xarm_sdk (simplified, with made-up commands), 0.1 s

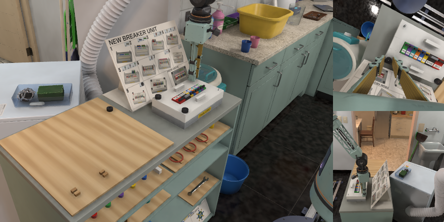R 748 38 929, 0 0 -100, -29 96 0, 32. Base. Camera 84 1038 1511, 52 -65 -55, -75 -66 6
arm.set_servo_cartesian([748.3, 37.9, 928.9, 179.9, -0.1, -163.2])
arm.set_gripper_position(152)
base.move(0.0, 0.0, 0.0)

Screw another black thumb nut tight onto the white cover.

arm.set_servo_cartesian([748.0, 38.1, 929.1, 179.9, -0.1, -162.9])
arm.set_gripper_position(167)
base.move(0.0, -0.2, 0.0)
